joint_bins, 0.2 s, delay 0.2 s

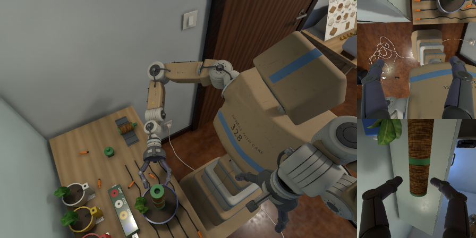R joints 68 53 -103 109 19 11 -23, 450 -82 241, 43 90 -4, -90 43 2, 55, tips 0 -36 146, 0 36 146. L joints 168 16 -116 106 -69 70 -94, 262 159 458, 0 0 -100, 0 -100 0, 126, tips 0 75 146, 0 -74 147. Torso joints 486. Base. Camera 520 142 1003, -32 -47 -82, -85 52 4

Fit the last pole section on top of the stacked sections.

152 145 119 134 105 119 152 86 128 130 128 128 125 128 128 128 128 128 128 128 128 255 128 128 128 128 128 128 128 128 128 128
